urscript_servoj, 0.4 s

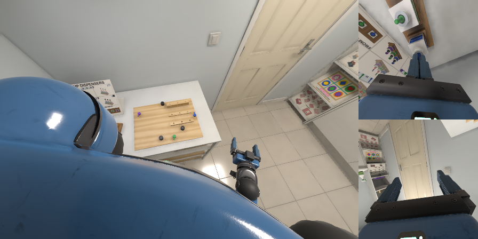R joints -3 -42 143 -1 -30 1, 392 -202 315, 94 4 -34, -4 100 0, 94. L joints 80 42 46 0 -78 0, 187 831 152, 3 17 -98, -99 17 0, 7. Torso joints 800. Base. Camera 90 27 908, 44 19 -88, 40 -92 0
servoj([-0.0498, -0.7383, 2.4896, -0.0223, -0.5310, 0.0231]) # right
rq_move(0) # right
servoj([1.3977, 0.7305, 0.8101, -0.0042, -1.3654, 0.0047]) # left
rq_move(236) # left
set_torso([0.800])
set_base([0.000, 0.000, 0.0000])

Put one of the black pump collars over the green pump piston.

servoj([1.3977, 0.7301, 0.8162, -0.0042, -1.3715, 0.0047]) # left
rq_move(202) # left
